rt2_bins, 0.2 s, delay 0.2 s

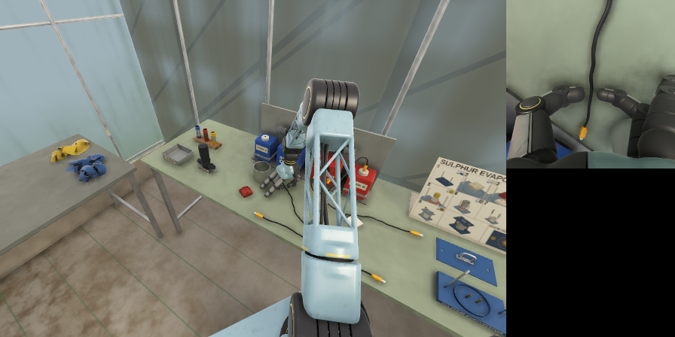R 709 -316 853, 0 2 -100, 8 100 2, 18, tips 0 -21 157, 30 122 159, 0 20 160, -30 124 157. Base. Head -23 41. Camera 18 170 1704, 70 -30 -65, -39 -92 0

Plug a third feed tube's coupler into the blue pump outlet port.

0 128 128 128 128 128 128 239 128 131 127 128 128 128 128 125 127 128 128 128 128 128 128 128 128
